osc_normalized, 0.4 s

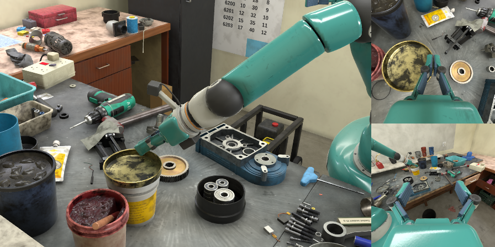R 377 -58 348, 46 89 -7, 89 -46 -4, 96. L 475 613 144, 73 19 -66, 26 -97 1, 2. Camera -53 1190 633, 51 -71 -48, -80 -60 3

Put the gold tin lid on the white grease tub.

[0.000, 0.000, 0.000, 0.000, 0.000, 0.000, -1.00, 0.003, 0.001, -0.012, 0.000, 0.000, 0.000, 0.65]
